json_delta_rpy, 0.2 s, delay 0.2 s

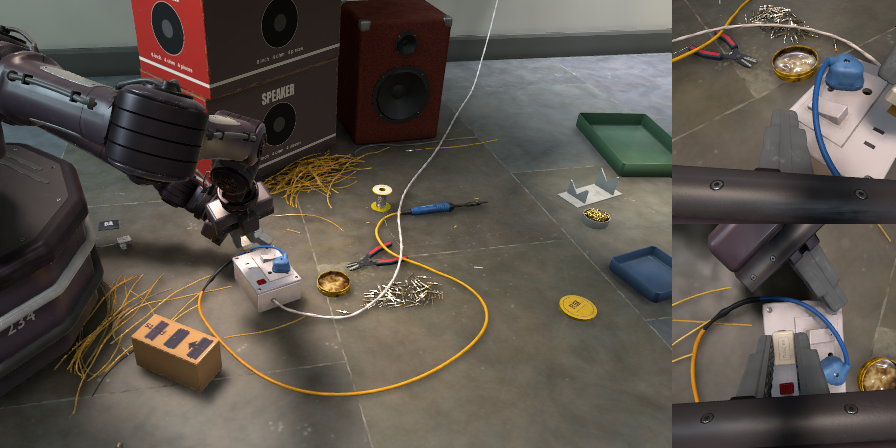R 388 -352 125, 30 23 -93, 88 -44 17, 17. L 466 -342 68, 26 -86 -44, -96 -19 -18, 0. Camera -327 -1000 798, 71 44 -56, 54 -84 3

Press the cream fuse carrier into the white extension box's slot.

{"right": {"position": {"x": 0.2, "y": 0.6, "z": -1.9}, "rotation": {"roll": -0.2, "pitch": -0.2, "yaw": 0.1}, "grip": 0.00}, "left": {"position": {"x": -0.1, "y": -0.1, "z": 0.0}}}
